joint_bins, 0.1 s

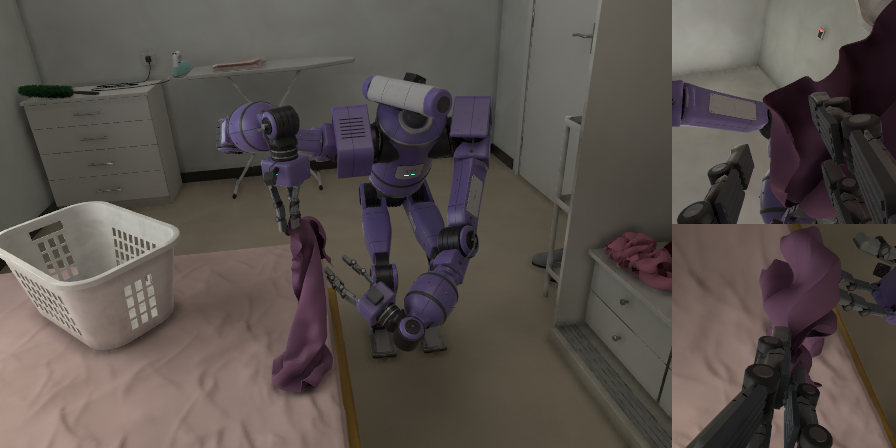R joints 0 108 65 105 108 -105 -108, 530 -390 840, 0 0 -100, 64 77 0, 4. L joints 93 2 -32 35 139 -102 -71, 506 -278 669, -67 -60 44, 44 -79 -43, 51. Torso joints 127. Camera 1687 -348 1375, -90 5 -43, 9 99 -7

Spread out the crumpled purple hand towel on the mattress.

128 128 128 128 128 128 128 0 126 127 128 135 127 133 131 101 128
